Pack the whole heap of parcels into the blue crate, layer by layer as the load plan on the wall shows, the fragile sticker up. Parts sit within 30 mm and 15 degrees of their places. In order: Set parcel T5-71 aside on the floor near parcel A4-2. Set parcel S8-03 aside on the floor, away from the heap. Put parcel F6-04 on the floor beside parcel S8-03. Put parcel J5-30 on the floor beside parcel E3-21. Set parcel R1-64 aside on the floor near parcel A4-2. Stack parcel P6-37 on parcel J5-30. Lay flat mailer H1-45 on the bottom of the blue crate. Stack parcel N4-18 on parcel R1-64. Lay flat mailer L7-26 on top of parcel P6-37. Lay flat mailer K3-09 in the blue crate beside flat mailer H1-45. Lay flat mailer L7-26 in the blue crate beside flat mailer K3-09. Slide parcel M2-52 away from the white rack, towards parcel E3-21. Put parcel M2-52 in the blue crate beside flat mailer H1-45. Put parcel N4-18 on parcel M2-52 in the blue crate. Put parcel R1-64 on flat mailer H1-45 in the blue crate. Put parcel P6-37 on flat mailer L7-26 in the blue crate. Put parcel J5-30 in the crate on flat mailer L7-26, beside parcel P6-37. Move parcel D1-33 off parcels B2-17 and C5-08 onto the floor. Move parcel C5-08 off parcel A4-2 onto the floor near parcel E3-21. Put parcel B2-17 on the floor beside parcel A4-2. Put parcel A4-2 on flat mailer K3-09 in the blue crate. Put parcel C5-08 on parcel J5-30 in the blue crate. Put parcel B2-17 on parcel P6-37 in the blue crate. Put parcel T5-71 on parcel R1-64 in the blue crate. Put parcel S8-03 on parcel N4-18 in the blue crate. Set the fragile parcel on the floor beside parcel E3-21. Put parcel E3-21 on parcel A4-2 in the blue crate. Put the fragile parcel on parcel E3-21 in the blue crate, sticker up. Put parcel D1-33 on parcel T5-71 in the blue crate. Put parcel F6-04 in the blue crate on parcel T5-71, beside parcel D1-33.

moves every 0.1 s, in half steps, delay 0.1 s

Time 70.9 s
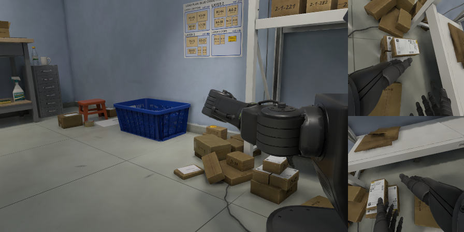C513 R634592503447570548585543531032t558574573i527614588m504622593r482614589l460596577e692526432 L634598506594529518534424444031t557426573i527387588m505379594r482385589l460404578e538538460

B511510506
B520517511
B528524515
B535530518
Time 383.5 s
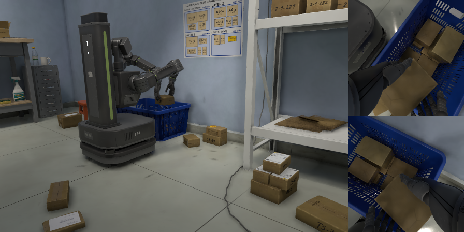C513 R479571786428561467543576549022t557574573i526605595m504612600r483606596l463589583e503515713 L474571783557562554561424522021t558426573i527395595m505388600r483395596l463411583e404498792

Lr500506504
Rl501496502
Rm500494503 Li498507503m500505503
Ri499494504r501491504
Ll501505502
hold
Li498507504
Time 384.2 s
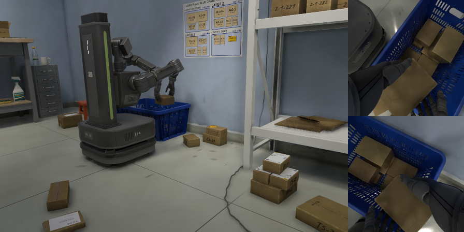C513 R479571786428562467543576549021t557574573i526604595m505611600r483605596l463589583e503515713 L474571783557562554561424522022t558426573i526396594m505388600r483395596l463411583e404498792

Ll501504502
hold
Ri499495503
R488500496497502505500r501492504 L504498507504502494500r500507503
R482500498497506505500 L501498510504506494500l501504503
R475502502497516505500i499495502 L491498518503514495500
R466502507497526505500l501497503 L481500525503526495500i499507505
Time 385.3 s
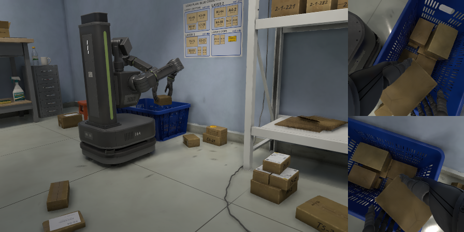C513 R475571789424561480551576541022t557574573i526604595m505612600r483605596l462589583e503513713 L469571787566562543564424511022t558426573i526395595m505388600r483395596l462411583e395499797

R441502520497552505500 L459502541503550495500
R442504522499552504500 L459500541503552495500l501503502
R440504522499554504500 L459500541500552494500
R440502522500554506500l501496502e475480513 L459500541500552494500m500504503e404532522
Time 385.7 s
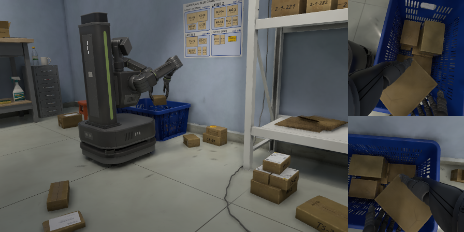C513 R468572793421562501560576526022t557574573i526605595m505612600r483605596l462589583e501509713 L462572792575562524565424493021t558426573i526396595m505388600r483395596l462411583e381502803

R440502522500554506500e473482515 L461500541500552494500
R441502524500552506500r501492505e471488520 L462500538501552496500
R439502525500552506500e466488524 L462502538501552496500
R437502527502552506500e460486526 L462502538500550494500
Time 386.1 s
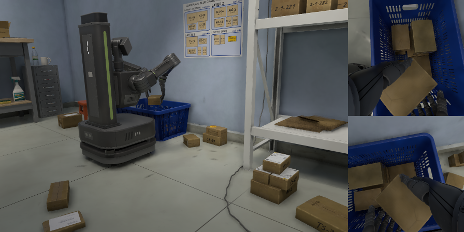C513 R461572797424561523564576508022t557574573i526604595m505612600r483605596l462589583e497505715 L455572798579562502560424476022t558426573i527395595m505388601r483395596l463411583e366507805

R437502527501554504500l501496502e456488527 L462502538500550494500i498508504m499505503
R437502527501554504500e453492530 L462500538500552494500r500507503
R438502529504554505500e452496533 L464502537498552494500
R439502531504552505500e450500534 L463502536498552494500
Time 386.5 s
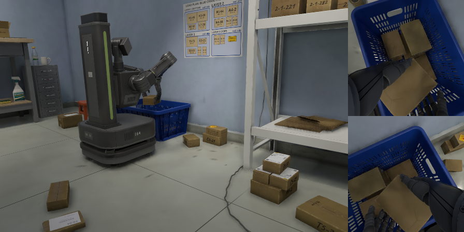C513 R453573802434562542564576490022t557574573i526604595m505612600r483605596l462589583e490503718 L448573804577561481551424461022t558426573i526396595m505388601r483395596l463411583e354513806

R443512530504548505500e453508537 L467512532499548496500
R448528526504542505500e462524538 L473528526499540496500
R458554520504532505500i499495503e479546539 L482554516499530496500m500506502
R471584514m500495502r501492504e502574537 L492584507e494552508
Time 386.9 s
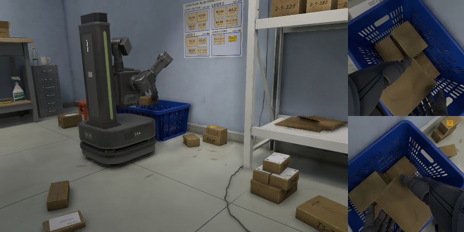C513 R446575806447562558560576474021t557574573i526604595m505612600r483605596l462589583e483503723 L442575809569561462540424449022t558426573i526396595m504388601r483395596l462411583e347518806

R482606510e518600534 L498606501497510497500r500506504e507554515
R488620508e527622531 L503622495
R489626506e529636524 L504628492m500505503e520558516
R491630505m500495503e529648516 L505630490i499507504l501503501
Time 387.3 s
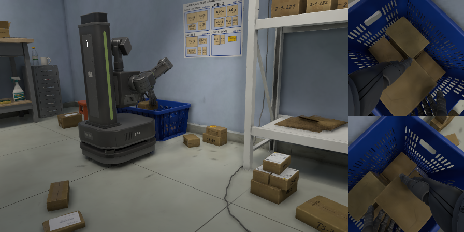C513 R444589807451562562558576469021t557574573i526605595m505611600r483605596l462589583e485515728 L440589811566561456535424446021t558426573i526396595m504389600r483395596l462411583e347526807

R491630505 L505632490
R491630505 L505632490
R491622505e503654495 L505624490m500505503
R491608503r502492504l501497502e499650490 L505608490l501503502e527556510
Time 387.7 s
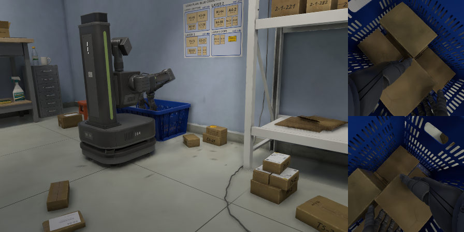C513 R444609808451562562557576469022t557574573i526605595m505612600r483605596l462589583e488534730 L440609811565561456535424446022t558426573i526395595m505388600r483395596l463412583e351533809

R492590503i500494503e498636482 L508588491m500505503e522554508
R493572504e490604484 L508570491
R493558504e489582485 L508556491
R493546504e487566487 L508546491
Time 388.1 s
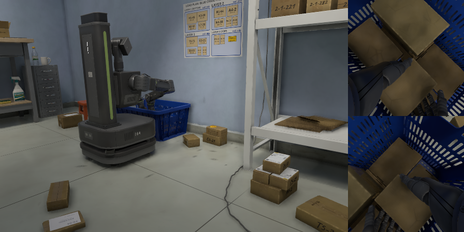C513 R443624807451562562557576469021t557574573i526604595m505611600r483605596l463588583e488554729 L440624811565561456535424446022t558426573i526395595m505388600r483395596l463411583e355541810

R493534504e489546491 L508534491r501506503
R493522504m500496503e490532495 L508520491
R491510505505502503500i499495503 Lr501506503
Rr501493503 L508502491m500504503l501502502
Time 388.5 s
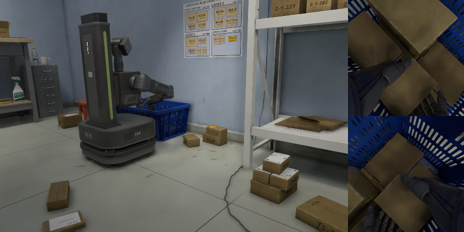C513 R444631807451562562557576469021t557574573i526604595m505611600r483605596l463588583e487561727 L440631811565561456535424446021t558426573i526396595m505389600r483395596l463412583e357544811

hold
Ri500496503
hold
Ri500500501m500501500r500498502l500501500 Li499503501m501500500r500502501l500499499
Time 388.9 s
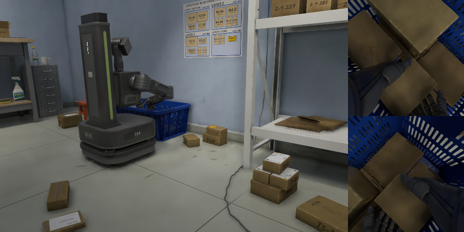C513 R444631807452562563557576469021t557574573i526604595m505612601r483605596l463589583e486562727 L440631811565561456535424446022t558426573i526396595m505388601r483395596l463411583e357544811

R495496504i500501500m500501499l500502499 L506498494i499502501m500499500r500501500
R497496503i500503498m500504497r500502500l499503498e500516494 Li500498499m500495497r499497498l499496497
R500498500i501503497m500504496r500501499l499503497e504522488 L503498497i500498499m500496497r499497498l499496497
R503498497i501505496m500507495r499504497l498504496e506524487 L499498498i500498499m500496496r499497498l498496497
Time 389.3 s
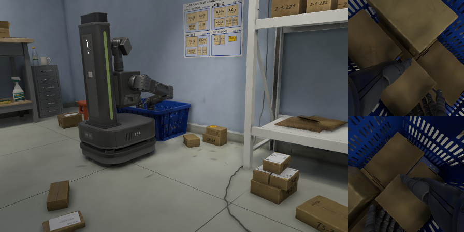C513 R443631808452561563557577470025t557574573i526608593m505615598r483609594l462592581e486562727 L440631811566561456535423446025t558426573i526393593m505384598r483392593l462408581e357544811

R504498494i501505495m500506496r499504496l498504496e506522487 Li500496497m500495495r499495497l499496497
R506494494501500502500r499504496l499503498e508518487 L496494501499500498500i500495496r499495497l499498498
R505486496r500503497e507514489 L498486501i501496497
R504472499i500501500e507512489 L498470501
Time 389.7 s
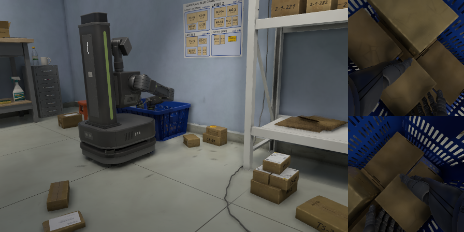C513 R444631807451560563556577470031t557574573i528613588m505622593r482613590l460597577e487566725 L440631811566560455534422447030t558426573i527388589m505379593r482385590l461404578e356545811

R502448499e511498494 L500448500r500500499
R500428500l500499500 L500426500r500499499
R500412500 L500410500r500498498
R500402500 L502400499
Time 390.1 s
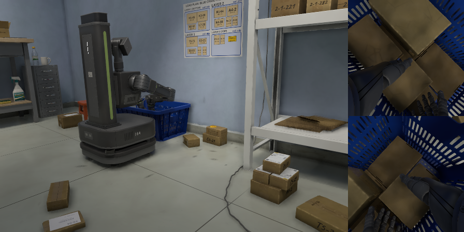C513 R444623807451560563556577470031t557574573i528614589m505622593r482614589l460596578e489566724 L440623811567560456534422447031t558426573i527387589m505379593r482386590l460404577e354542810

R500396500e522438508 L500396500
R500388500e521414512 L501390497
R499378498e521394512 L499378498
R504372494500498500500e520388508 L504372494500498500500
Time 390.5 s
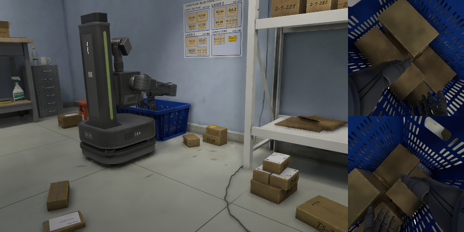C513 R444607807451560563556577470031t557574573i528614589m505622593r482614589l460596577e492557725 L440607811567560456534423447031t558426573i527387589m505378593r482385589l460404577e349537809

R515376487500492500500e529386492 L514376485500494500500
R535396473500482500500e542404473 L531396466500484500500e500474500
R559424457501470502500e563434449 L554424446499472498500e545462508
R581452441501460502500 L574452426499462498500e575458515
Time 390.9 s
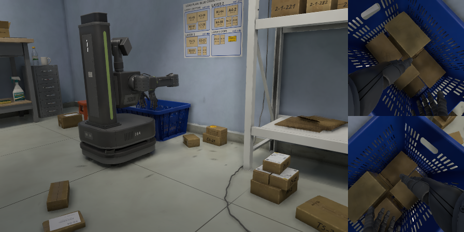C513 R447589805448560561557577473031t557574573i528614589m505622593r482614589l460596577e496540725 L442589809569560459537423448031t558426573i527387589m505378593r482385589l460404577e346531808

R595468430501454502500 L589468413499454498500e605454517
R601480424501450502500 L595480407499450498500e625460515
R605484423501448502500 L597484404499448498500e639460506
R604486421501446502500 L598484404499448498500
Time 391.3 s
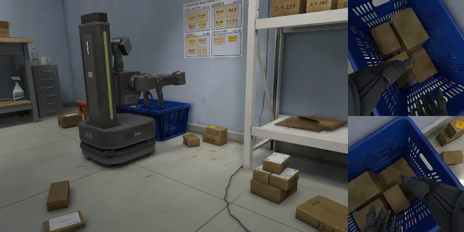C513 R460584794435559547561578487031t557574573i528614589m505622593r482614589l460596577e509536712 L456584797577560476547422458031t558426573i527387589m505378593r482385589l460404577e360525810

R604486421501446502500e554494408 L600484401499448498500
R604486421500446500500e545486413 L600484401499448496500
R603484423501446502500e536470418 L602484400499446496500
R603484423501448502500e528470427 L602486402499446496500e666462434
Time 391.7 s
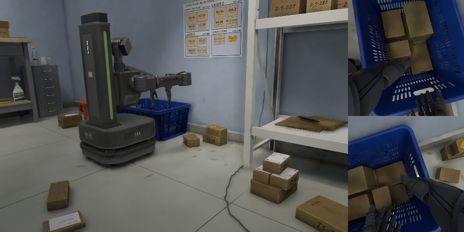C513 R476582781424559527562578505031t557574573i528614589m505622593r482614589l460596577e518536698 L471582782581559498557422473031t558426573i527387589m505378593r482385589l460404577e384519809

R601484424501448502500e522462434 L602486402499446498500e662450412
R598484423500448500500e514460442 L601486405499448498500e654446393
R595486426500448500500e509458453 L597486406501450497500e639464388
R585486433500454500500e504462463 L588486416501456497500e615484398
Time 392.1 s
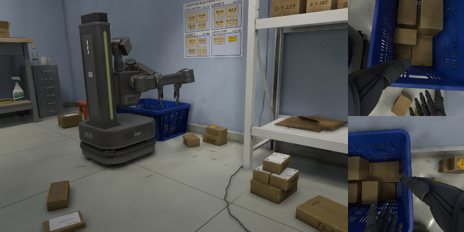C513 R492580769419558506558579521031t557574573i528614589m505622593r482614589l460596577e522530687 L487580769578559521561422490031t558426573i527387589m505378593r482385589l460404577e409512797

R567488448500464500500e501466477 L570488432501466497500e586506423
R545490464500474500500e500474487 L548492454499476498500e554516452
R525494479e498484494 L525496475e532516475
L511498488499494498500e512510492
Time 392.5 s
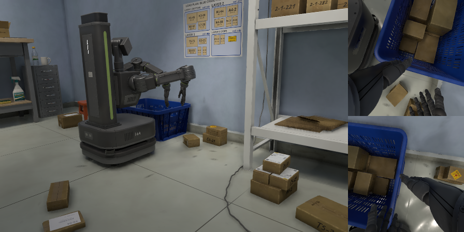C513 R502579760419557490552579532031t557574573i528614589m505622593r482614589l460596577e522525681 L498579759573558535562421501031t558426573i527387589m505378593r482385589l460404577e425511783

hold
hold
hold
L498498501
B500492500
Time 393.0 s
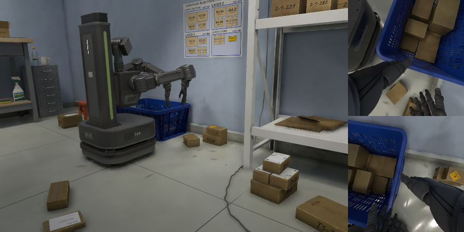C513 R503579759419558489552579533031t557574573i528614589m505622593r482614589l460596577e522524681 L499579758573558536561421502031t558426573i527387589m505378593r482385589l460404577e426512782

B499479500
B498463499
B498450499
B498443499
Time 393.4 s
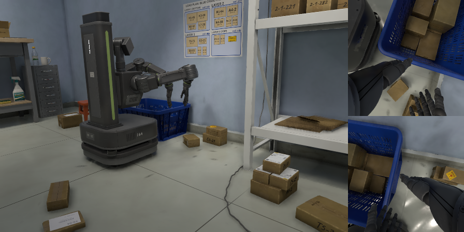C513 R508579754419558488552579533031t557574573i528614589m505622593r482614589l460596577e528524676 L504579753573558536561421502031t558426573i527387589m505378593r482385589l460404577e432512776

B498443499
B498448499
B498458499
B499473499
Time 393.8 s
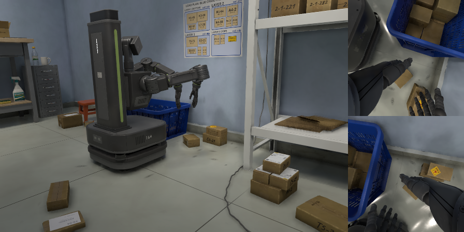C513 R525579737419558489552579533031t557574573i528614589m505622593r482614589l460596577e544524659 L521579736573558536561421502031t558426573i527387589m505378593r482385589l460404577e449512760

hold
hold
hold
hold
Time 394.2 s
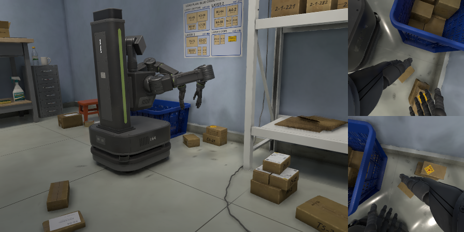C513 R530579732419558489552579532031t557574573i528614589m505622593r482614589l460596577e549524654 L526579731573558536561421502031t558426573i527387589m505378593r482385589l460404577e453512755

hold
hold
R500502500 L500502500
R502524499e498500507 L502524499e507532508
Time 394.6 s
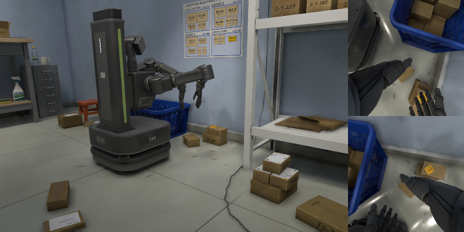C513 R530579732419558489552579533031t557574573i528614589m505622593r482614589l460596577e549524654 L526579731573558536561421502031t558426573i527387589m505378593r482385589l460404577e454512755

R504548501e499506511 L503548501e512554511
R504566501e500516513 L503566501e513572515
R503578501500500500500e501528515 L503578501e515584514
R500592500e503544516 L500592500e511602515
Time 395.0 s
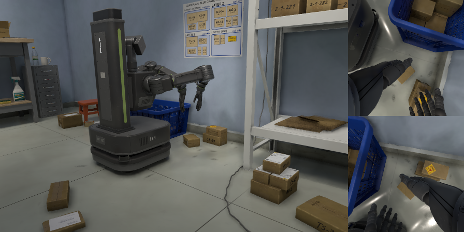C513 R531586733419557489552579533031t557574573i528614589m505622593r482614589l460596577e549524655 L526586731573558536561421502031t558426573i527387589m505378593r482385589l460404577e455518757

R500608500e503560516 L500610500e510614511
R499624498e502570518 L498622501e505626509
R499632498e497574522 L497630499e502638499
R499630498e494572525 L497628499e494634496
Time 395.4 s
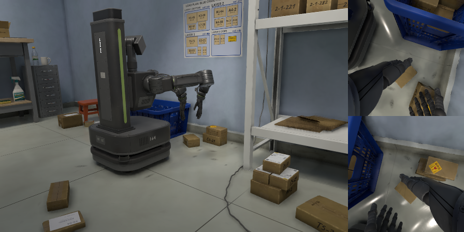C513 R531602733419557489551579533031t557574573i528614589m505622593r482614589l460596577e549532657 L527602731573558536561421502031t558426573i527387589m505378593r482385589l460404577e457534759

R499620498 L497622499502500499500e490624489
R497596499 L496598499e489600487
R498570501 L496570499e490574489
R498540501 L497540499
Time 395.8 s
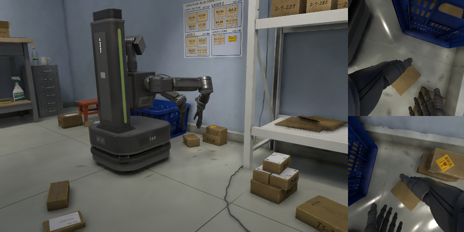C513 R531620732419557489551580532031t557574573i528614589m505622593r482614589l460596577e548542661 L526620731573557536561421502031t558426573i527387589m505378593r482385589l460404577e456553757

R500520500 L498520501
hold
hold
hold
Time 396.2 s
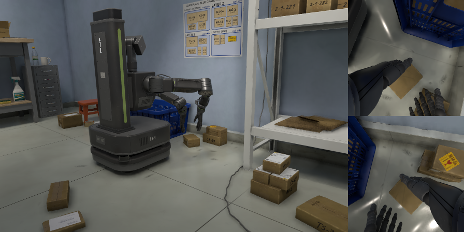C513 R531624732419557489551579533031t557574573i528614589m505622593r482614589l460596577e548546662 L526624731573557536561421501031t558426573i527387589m505378593r482385589l460404577e455559757

hold
R500526500 L500526500e493534492
R500552500 L500552500e489554485
R498566501 L500566500e485568480
R498564501 L499564498499500498500e482568479
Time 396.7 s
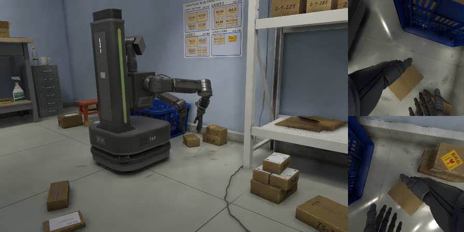C513 R531628732419557489551579532031t557574573i528614589m505622593r482614589l460596577e547547663 L526628731573557536561421502031t558426573i527387589m505378593r482385589l460404577e454562756

R497562499 L499562498e482566477
R499562498 L498562501e481564475
R498554501 L498554501e486550477
R500538500i500502497m500501498r500496503l501497503 L498540501i500501501m500504504r500497497l501502502
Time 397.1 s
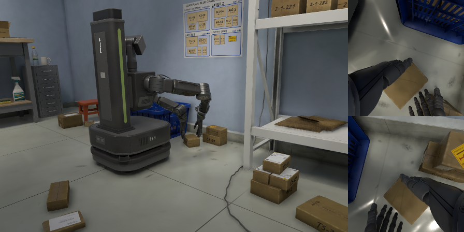C513 R531638732419557489551579533031t557574573i528614589m505622593r482614589l460596577e545554665 L527638731574557536561421502031t558426573i527387589m505378593r482385589l460404577e452572752

R496522499i500498501m500499500 L502522499i500503502r500502501l501503503
R492510496i499495504m500496503r501494505l502495504 L507510502m500506505r501506504l501504503
R491504497m500495504r501494505l502495504 L509504503i499503502m500505503r501506504l501503502
R491500497i499495502m500495504 L509500503i499506504m500505503r501505503l501504503
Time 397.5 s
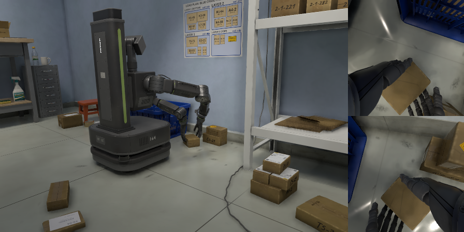C513 R530642732419557489551579533028t557574573i527608593m505620595r483609593l462592581e544557667 L527642731574557536561420502027t558426573i527390591m505384598r482390594l462407580e451576750

R491498497i501508492m500494504r500499501l500499500 Li500501501m500499500r499493493l500499500
Ri501507494m499500500r500498501l500499501 Lt499499500i500501501m500502502r499495495l500501501
Rt499501500i501504497m500499501r500495503l501497502 Lt497498499i500503502m499506504r499498498l501504502
Rt498502499i500497502m500496503r501492505l501495504 Lt496497499i499507504m499510506r500503501l501507504
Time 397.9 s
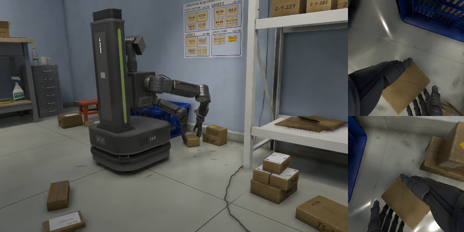C513 R530642732419558489552579533029t557574573i528615588m504617597r483610593l462592581e544557666 L528643731573558536561421502026t557426573i527391592m505383598r482388592l462407581e451576749

Ri499494505m501492505r501489507l502493505 L504498501
Rt499500500m501492505l502493504 Lt496498499i498509505m499510505l501507504
Rt499501500i499492505m500490506 Lt497498499i498509505m499510505r500500499l502507504
Rt498501500m500490506 L507496502i498509505m499510505r500500499
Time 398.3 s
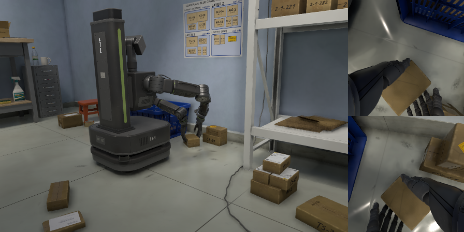C513 R530642732420559489553578533023t556576572i527609592m505614599r483607595l462589583e544556666 L527643731573558536562422502018t552423571i526396595m505388600r483392595l462410582e451576749

Ri499494503m500492505r501493504l502495503 L507494502501498496500t498499499m499510505r500499498l502506504
R487490498t503498501i500499501m500499500r500499500l500501500 L509484503m499509505r500498497
R487474498i500499501 L509470503i499506503m499508504r500497497l501505503
R489448497 L509446503m499507504r500497497
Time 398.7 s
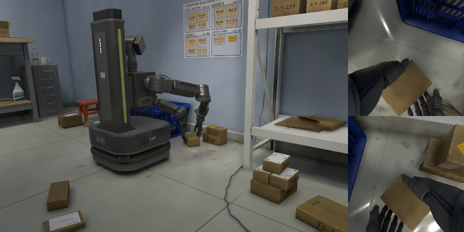C513 R530642732420559489553578533023t556575572i527607593m505614599r483608594l462591582e544556666 L527642731573559536562422502015t550421570i526397596m505389601r483393596l463412584e451576749

R489422497i500496503m500496502l501497501 L507420502i499505503r500496496l501504502
R491400497i500495503m500495503r501495503l501496502 L507398502i498504502m499506503e511440532
R491386499i500494504m500495504r501494504l501495503 L508384504r499496496l501503501e518412536
R491380497i500493504m500494504r501494504l501495503 L507376502e524390534
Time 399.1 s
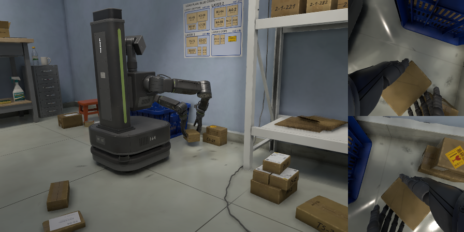C513 R530630732420559489553578533025t558574573i527608593m505615598r483609593l462592581e547550663 L527631731573559536562422502016t550421570i526397596m505389601r483392595l463412584e452571753

R489378497m500494504r501493505l501495503 L507374502i499505503e521380531
R489374497i499493504m500494504l501495503 L507370502e520372523
R489368497m500494504l501495503 L508366504r500497497e518358515
R489362497i499493503m500494504r501493504e503434478 L508362504e513350508
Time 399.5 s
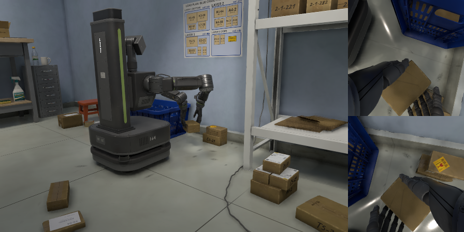C513 R530612732420559490554578533023t558574573i526606594m505613599r483607595l462590582e549539659 L527612731573559536562422502017t550421570i526396595m505388600r482391595l463411583e455554758

R489360497m500494504l501495503e501436478 L508360504m499508505r500498497e504348499
R487362498i500493504m500494504r501493504e499436484 L504360505501500496500r500498498e495350491
R482368502 L501366508501502496500i498507504l502505503e484352489
R467386515500508506500m500494503l502496503 L484384522501510496500m499509505r500498498e462362500
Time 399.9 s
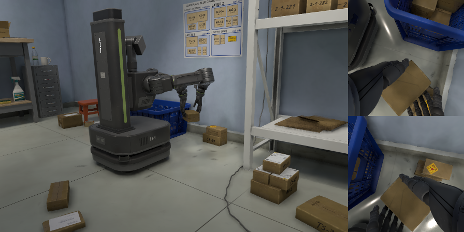C513 R530591732420559490554578533023t558574573i526605594m505613600r483606595l462589583e549529655 L527592731573559536562422502017t550421570i526395595m505388600r483392595l463411582e456532759

R447410530500518506500 L465408539500518494500r500498498e437384521
R424440549498530507500m500494503r501493504 L440436560500530494500r500498498l501505503e410418551
R403462564497540505500 L422458577500538494500
R390476575499546504500 L410474589501544496500
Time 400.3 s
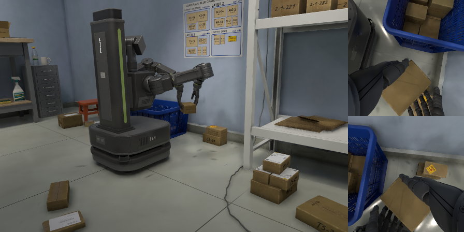C513 R524578738420559498556578528022t558574573i527605595m505612600r483606596l463589583e548521656 L521578737576559528562422496017t550421570i526395595m505388600r483392595l463411583e449513761

R383482579500548506500m500494503 L405482593501548496500
R382484582502550506500i499494503 L403484594501548496500
R380486583500550506500e451462580 L403486594499548496500
R380486583502550506500e440458586 L402486592498548494500
